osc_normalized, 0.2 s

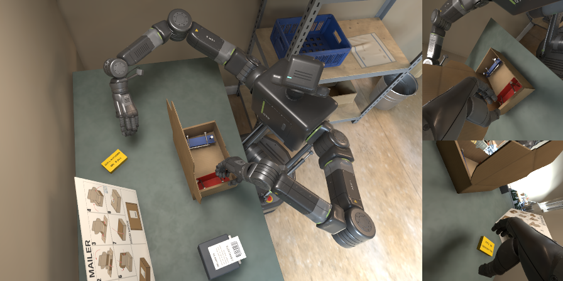R 588 -363 925, 40 0 -92, 0 100 0, 82, tips 15 -2 124, 21 95 125, 4 95 125, -12 95 122, -28 97 106. L 438 69 965, 36 -1 -93, 34 93 12, 18, tips 15 -30 124, 21 -63 125, 4 -63 126, -12 -64 122, -27 -66 109. Base. Camera 795 246 1960, -36 -30 -88, -75 65 9

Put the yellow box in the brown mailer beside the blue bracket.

[0.249, 0.116, -0.054, 0.007, -0.051, 0.057, -0.71, 0.000, 0.000, 0.000, 0.000, 0.000, 0.000, 0.000, 0.000, 0.000, 0.000, 0.000, 0.000, 0.000, 0.000, 0.000, 0.000, 0.000, 0.000, 0.000, 0.000, 0.000, 0.62, 0.000, 0.000, 0.000, 0.000, 0.000, 0.000, 0.000, 0.000, 0.000, 0.000, 0.000, 0.000, 0.000, 0.000, 0.000, 0.000, 0.000, 0.000]
